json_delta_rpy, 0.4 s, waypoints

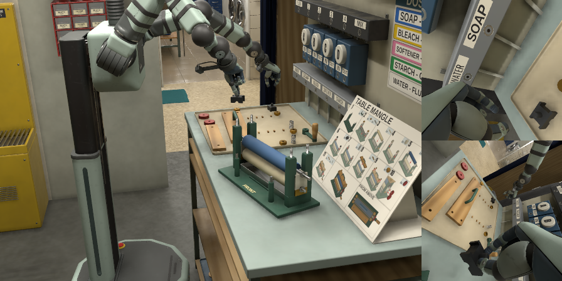R 475 -232 1120, 26 -7 -96, 27 96 1, 1, tips 13 30 104, 14 51 105, 6 37 56, -8 35 50. L 660 331 985, -6 25 -97, -97 -24 -1, 10, tips 13 -23 104, 13 -55 105, 5 -37 63, -8 -34 56. Base. Camera 394 -1854 1605, -1 93 -38, 100 0 -3

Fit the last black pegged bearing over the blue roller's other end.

{"right": {"position": {"x": 0.3, "y": -0.1, "z": -0.1}, "grip": 0.00, "thumb": {"thumb_x": 0.4, "thumb_y": 3.3, "thumb_z": -1.0}, "index": {"index_x": -0.1, "index_y": -3.4, "index_z": -1.3}, "middle": {"middle_x": 0.0, "middle_y": 0.0, "middle_z": 0.1}, "ring": {"ring_x": 0.0, "ring_y": -0.1, "ring_z": -0.8}}, "left": {"position": {"x": 1.9, "y": -10.9, "z": -89.5}, "rotation": {"roll": 0.5, "pitch": -0.2, "yaw": 0.4}, "grip": 0.12, "thumb": {"thumb_x": -0.1, "thumb_y": -0.3, "thumb_z": 0.0}, "index": {"index_x": -0.1, "index_y": -0.3, "index_z": 0.0}, "middle": {"middle_x": -0.1, "middle_y": 0.8, "middle_z": -0.5}, "ring": {"ring_x": 0.2, "ring_y": 0.0, "ring_z": 0.4}}, "base": {"forward": -0.1, "left": 0.1, "turn_left": 0.0}}
